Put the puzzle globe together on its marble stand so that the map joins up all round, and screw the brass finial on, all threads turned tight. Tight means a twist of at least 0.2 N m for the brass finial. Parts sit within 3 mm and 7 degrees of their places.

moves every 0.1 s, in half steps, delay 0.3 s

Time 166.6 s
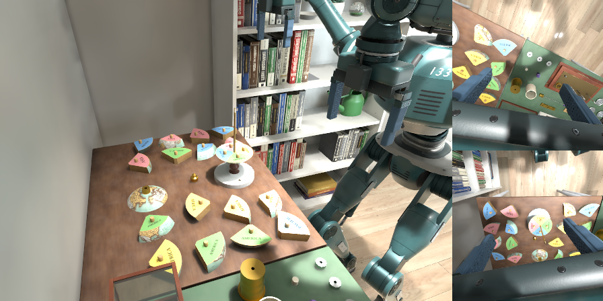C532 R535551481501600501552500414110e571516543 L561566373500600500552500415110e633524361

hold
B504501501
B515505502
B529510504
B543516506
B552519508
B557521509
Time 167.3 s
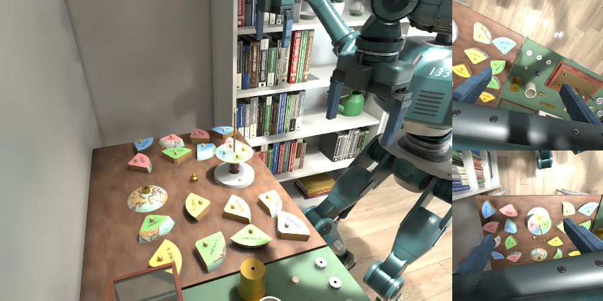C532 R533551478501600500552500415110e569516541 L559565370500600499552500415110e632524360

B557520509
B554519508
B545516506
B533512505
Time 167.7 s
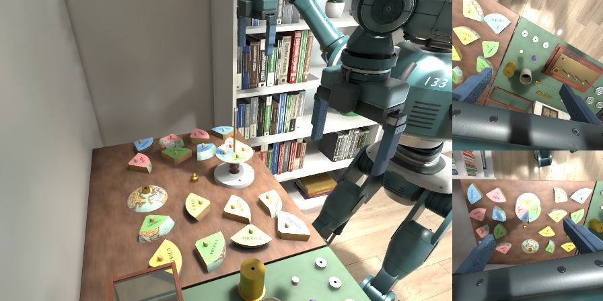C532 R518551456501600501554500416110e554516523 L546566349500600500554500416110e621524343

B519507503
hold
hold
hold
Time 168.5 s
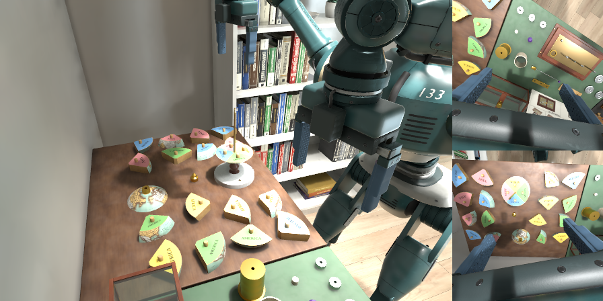C532 R506551439501600501556500417110e539516503 L537566333500600500556500417110e609524325

hold
R498500504500504500500
R491498509498510502500
R485496517498516504500
R480496525496524504500
R475496534494532504500e514504523
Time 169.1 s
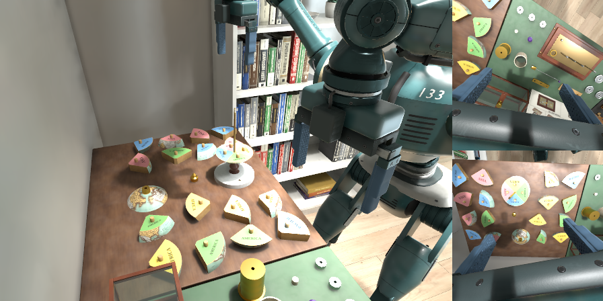C532 R506551439501600501555500416110e539516503 L536566333500600500556500417110e609524324

R471494542492538505500e518506527
R466494551492544505500e520510532
R461498559490552505500e519514536
R459500567488558505500e521516540
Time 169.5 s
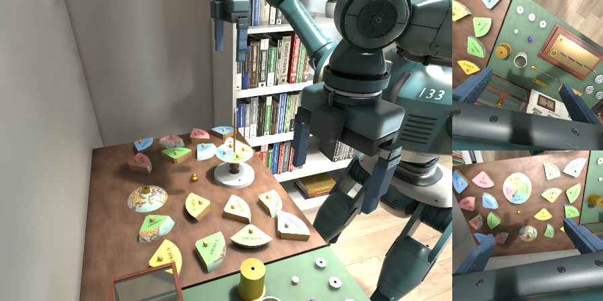C532 R502550444498600497540498408110e540517507 L536566333500600500556500417110e609524324

R458502575486562505500e521522544
R457506583486566503500e520526546
R455514589484570501500e520530546
R456522595480574500500e522536546
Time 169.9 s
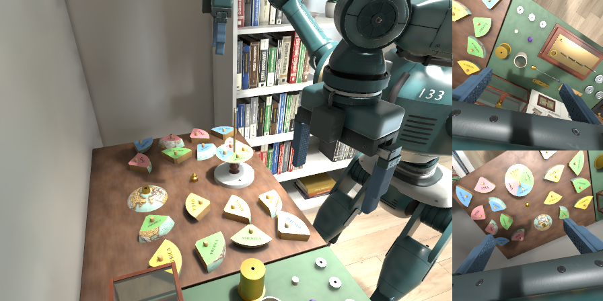C532 R494549456492599491505492400110e545520514 L536566333500600500556500417110e609525324

R458532597478578498500
R460540597478580494500
R461550593477582490500
R463562589477580488500
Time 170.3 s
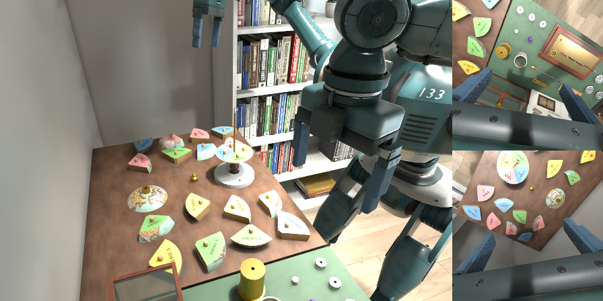C532 R485552474485598484457479412110e549526524 L536566333500600500556500417110e609524324

R465574584477580486500
R466582574477580484500e504562530
R467590560477578482500e496568526
R466596546479576480500e489566517
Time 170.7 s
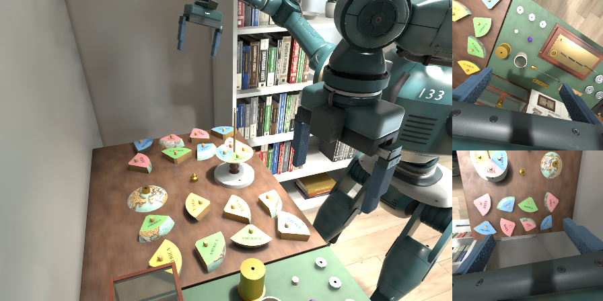C532 R477562493480595478415472455110e551538533 L536566333500600500556500417110e609525324

R467600534482572478500e483560509
R468600522482570478500e480560504
R467598507486568479500e472556498
R468594494488564479500e470552494
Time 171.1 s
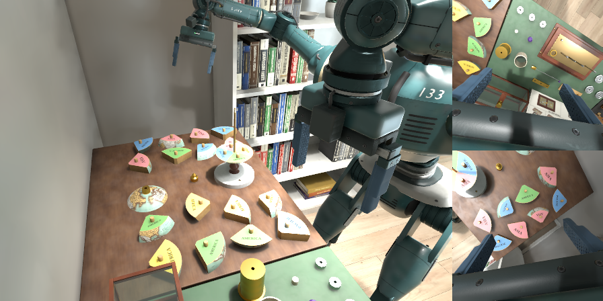C532 R470580506479594473403481512110e551551538 L536566333500600500556500417110e609524324

R467590481492560479500e465548487
R466580475493556481500e463538483
R464572469497554484500e462532479
R464562467499552488500
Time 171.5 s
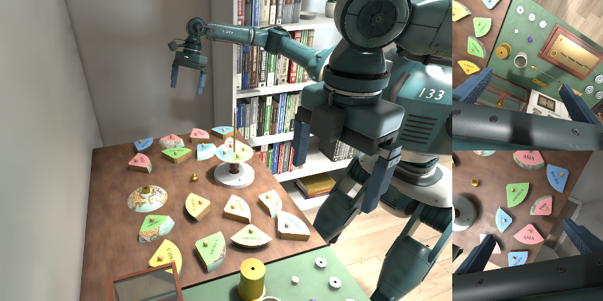C532 R463601508481594473419500558110e545563538 L536566333500600500556500417110e609524324

R465550463503550490500
R463540465504546494500e462510471 Le498500500
R462528467504544496500e464502469
R456520466506546500500e462494469
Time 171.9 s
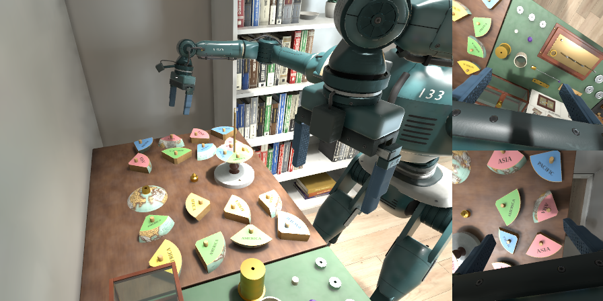C532 R455616502482596477448511585110e537570533 L536566333500600500556500417110e609525324

R458514469508542503500e464490467 Le500496500
R464504479508538507500e472486474 Le500498502
R465492483507534509500e478484472
R467488485507532509500e478486474
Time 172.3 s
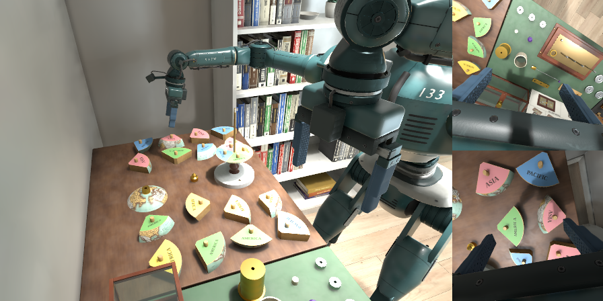C532 R447623495480597486478509597110e529571526 L536565333500600500556500417110e609524324

R469486490507530511500e482482477
R470484494505526512500e483482481
R472478498505522512500e487480483
R476480498505520510500e487484483
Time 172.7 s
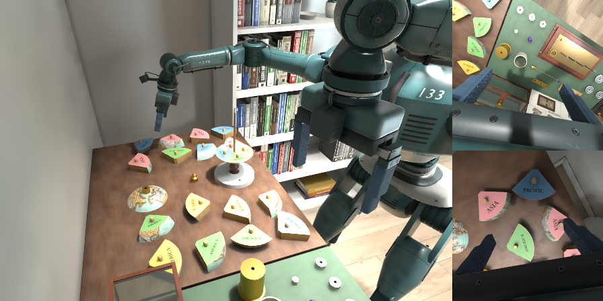C532 R440622491473596497503503600110e524568521 L536566333500600500556500417110e609524325

R480480498503518510500e491484487
R484484501503514508500e495484490
R486486503504510506500
R490490501502508504500
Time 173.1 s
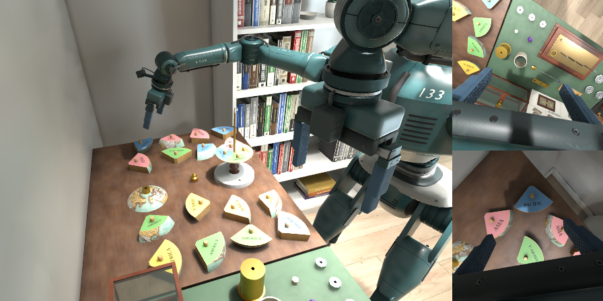C532 R434618490466594507520500598110e521565517 L536566333500600500556500417110e609524325

R496494500500504504500
R498496500500502502500
hold
hold
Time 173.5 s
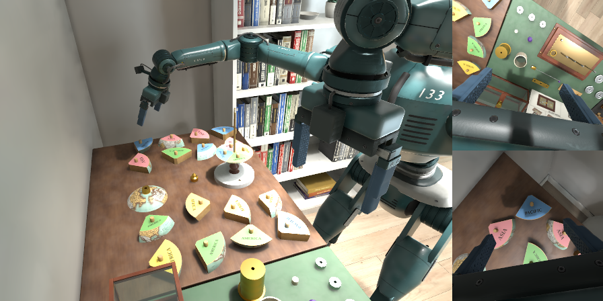C532 R431616490462592512529500596110e520562515 L536566333500600500556500417110e609524325

hold
hold
hold
hold
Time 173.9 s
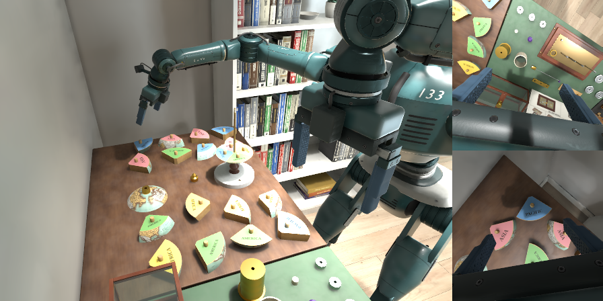C532 R431615490461592512529500596110e520562515 L536566333500600500556500417110e609524325

R502500502
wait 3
R487514507500500502460
R475530516502500504460
R462548525502500504460
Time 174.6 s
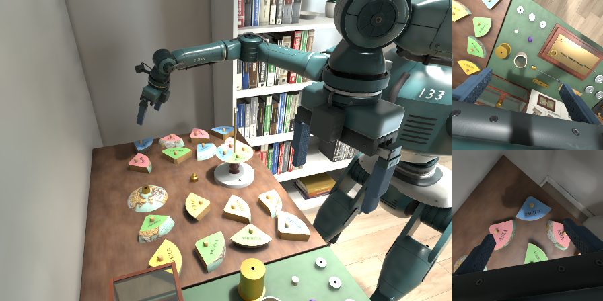C532 R431615490462592512529500596110e520562515 L536566333500600500556500417110e609524325

R455556531502500506460
R455556531503500508460
R462552527504500506460
R475544516502498504460
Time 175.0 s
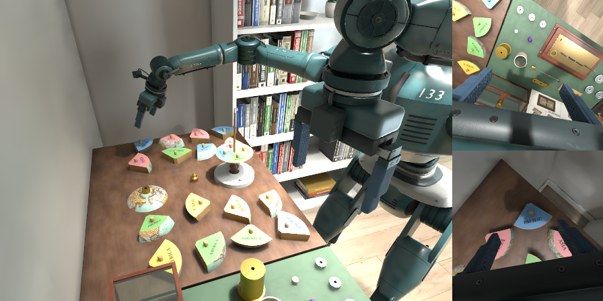C532 R425622494459591512530500596088e518564513 L536566333500600500556500417110e609524325

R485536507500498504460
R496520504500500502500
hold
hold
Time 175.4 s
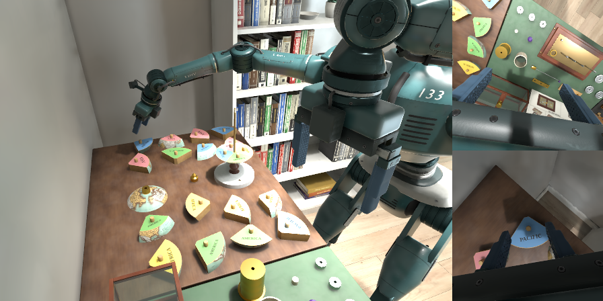C532 R418632499456589514529500596052e514568507 L536566333500600500556500417110e609524325

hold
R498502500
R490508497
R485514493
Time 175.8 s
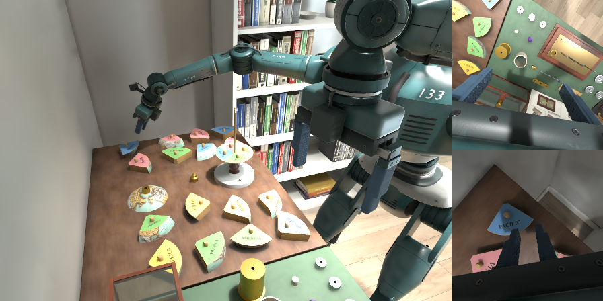C532 R418634499455588514529500596025e514569506 L536566333500600500556500417110e609524325

R481516492500498500500
R481516492
R481518492
R483520493
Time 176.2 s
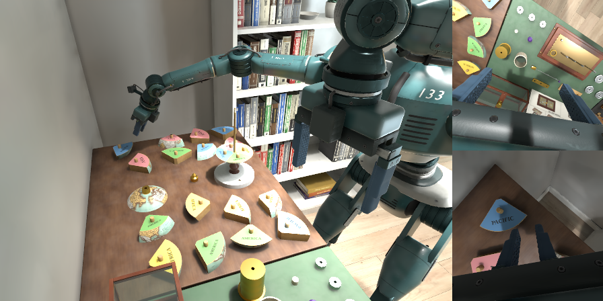C532 R416636498455588514529500596025e513570504 L536566333500600500556500417110e609524325

R488524495
R496530500
R500526500
R500518500
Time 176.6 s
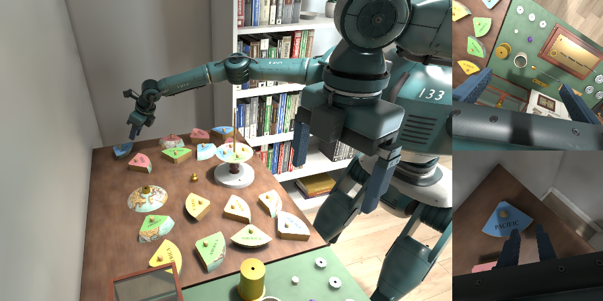C532 R412639497455588513528500596025e509574496 L536566333500600500556500417110e609524325

R500508500
R500504500
hold
R500500500500498500475
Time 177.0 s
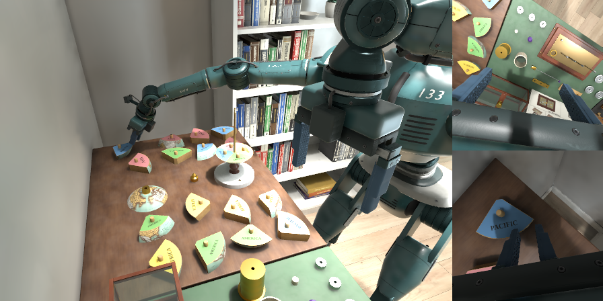C532 R411644497455588513528500596025e509578493 L536566333500600500556500417110e609524325

hold
R500500500500500500500
hold
hold
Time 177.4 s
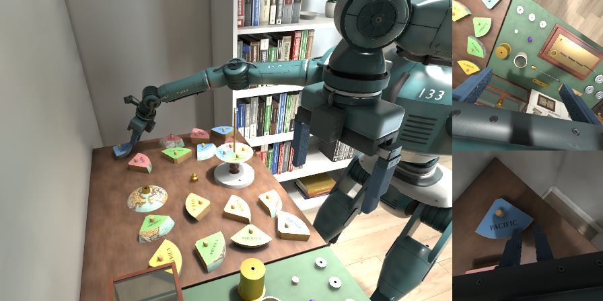C532 R411645497455588513528500596016e509578493 L536566333500600500556500417110e609524325

R500500500
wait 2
R502482506500504500500
R505464514500510502526
R512452527502514502500
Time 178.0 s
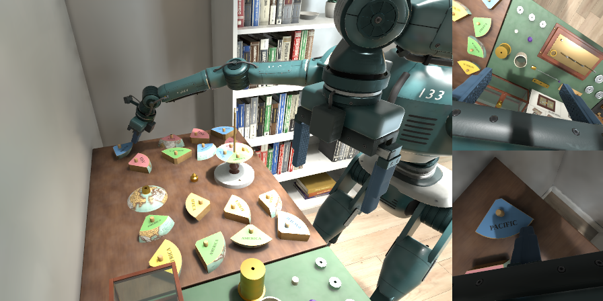C532 R411644497455588513528500596000e509578493 L536566333500600500556500417110e609524325

R517456535502514502500
R515470533500512502500
R512486529500508502500
R507496515
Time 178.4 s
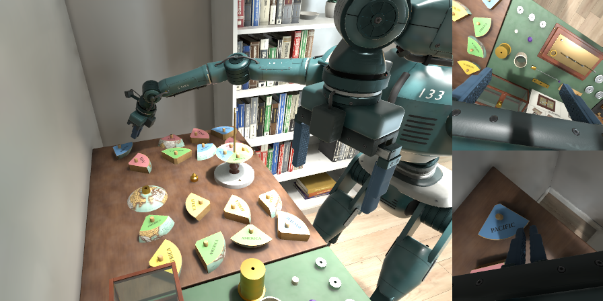C532 R413639499455588516533500594013e510574497 L536566333500600500556500417110e609524325

Re500492500
R500500500
hold
B499499501
